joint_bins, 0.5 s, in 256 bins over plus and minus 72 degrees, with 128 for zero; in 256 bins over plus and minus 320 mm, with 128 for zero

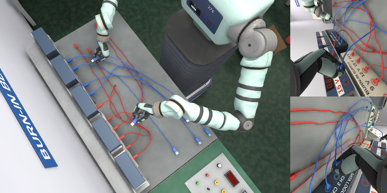R joints 30 49 -34 105 66 -63 -51, 524 -212 70, 69 -21 -69, -1 95 -31, 4, tips 13 27 104, 13 50 105, 6 38 53. L joints 35 48 -27 114 62 -64 -28, 547 180 181, 73 17 -67, -19 98 4, 3, tips 12 -28 105, 13 -50 106, 5 -37 54. Torso joints 279. Base. Camera 607 311 1094, -16 -20 -97, -81 58 1

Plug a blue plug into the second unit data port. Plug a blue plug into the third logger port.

136 110 135 81 173 159 58 0 128 128 128 128 128 128 128 128 128 143 118 120 91 167 149 69 0 128 128 128 128 128 128 128 128 128 128 128 128 128
